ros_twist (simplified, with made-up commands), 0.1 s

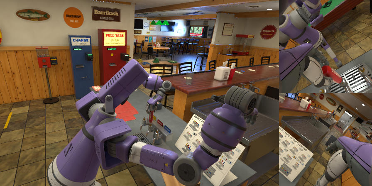R 498 -453 521, 21 7 -97, 97 12 22, 96, tips 15 -12 123, 21 106 124, 4 106 125, -12 107 122. L 464 126 309, 1 2 -100, 100 0 1, 33, tips 15 -22 125, 24 -70 126, 6 -70 125, -10 -40 66. Base. Camera -152 -737 881, 47 80 -38, 87 -49 4

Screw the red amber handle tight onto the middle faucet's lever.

right_twist: {linear: {x: 0.000, y: 0.000, z: 0.000}, angular: {x: 0.00, y: 0.00, z: 0.00}}
right_gripper: {position: 0.096}
right_thumb: {thumb_x: 0.000, thumb_y: 0.000, thumb_z: 0.000}
right_index: {index_x: 0.000, index_y: 0.000, index_z: 0.000}
right_middle: {middle_x: 0.000, middle_y: 0.000, middle_z: 0.000}
right_ring: {ring_x: 0.000, ring_y: 0.000, ring_z: 0.000}
left_twist: {linear: {x: 0.000, y: 0.000, z: 0.000}, angular: {x: -0.04, y: 0.00, z: 2.18}}
left_gripper: {position: 0.033}
left_thumb: {thumb_x: 0.000, thumb_y: 0.000, thumb_z: 0.000}
left_index: {index_x: 0.000, index_y: 0.000, index_z: 0.000}
left_middle: {middle_x: 0.000, middle_y: 0.000, middle_z: 0.000}
left_ring: {ring_x: 0.000, ring_y: 0.000, ring_z: 0.000}
cmd_vel: {linear: {x: 0.000, y: 0.000}, angular: {z: 0.00}}
